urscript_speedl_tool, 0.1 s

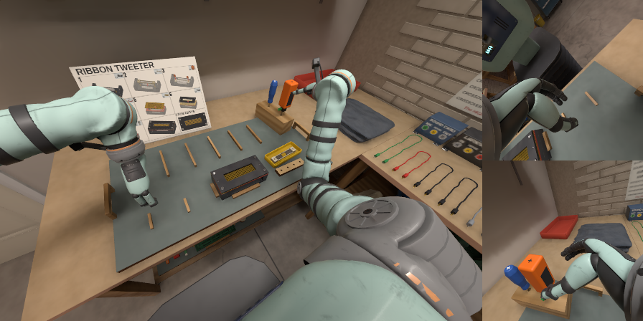R 253 284 587, -48 56 68, 85 9 52, 70, tips 13 -2 105, 17 81 106, 3 81 106. L -213 378 198, -13 97 21, -50 -24 83, 37, tips 13 -15 104, 18 -64 105, 3 -65 106. Base. Camera 516, 5 77 64, 100 -7 0

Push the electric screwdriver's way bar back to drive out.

halt
